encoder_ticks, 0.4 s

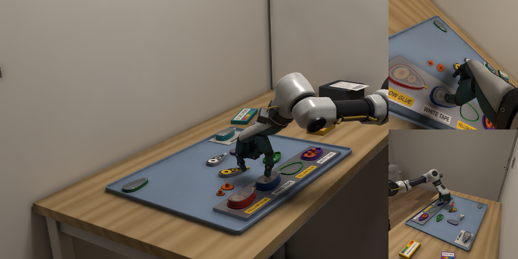R joints 18 3 82 -31 -85 67, 491 -346 49, 0 0 -100, 36 -93 -1, 33, tips 15 13 124, 15 80 125, 7 43 74, -10 40 66, -21 39 59. Torso joints 387. Base. Camera 1170 617 546, -45 -84 -31, -86 50 -8
2258,2081,2976,1692,1080,2814,33,15,13,124,15,80,125,7,43,74,-10,40,66,-21,39,59,387,0,0,2048

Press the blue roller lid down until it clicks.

2254,2079,2954,1688,1100,2827,32,15,15,124,15,80,125,7,44,73,-10,40,66,-21,39,59,387,0,0,2048
